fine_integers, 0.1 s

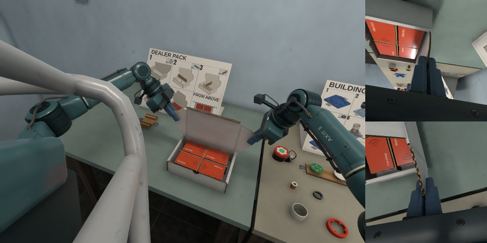R 606 -149 930, 10 41 -91, 99 -7 8, 2. L 612 132 931, 8 -63 -77, 100 3 8, 2. Base. Camera 75 -97 1387, 72 27 -63, 38 -92 4
60631,-14917,92964,-20736,-19704,-5242,203,61213,13151,93140,17903,17981,-5648,197,0,0,0

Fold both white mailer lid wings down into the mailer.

59809,-14807,93152,-22104,-18529,-6007,5,60282,13063,93424,16486,18686,-4934,7,14,8,0
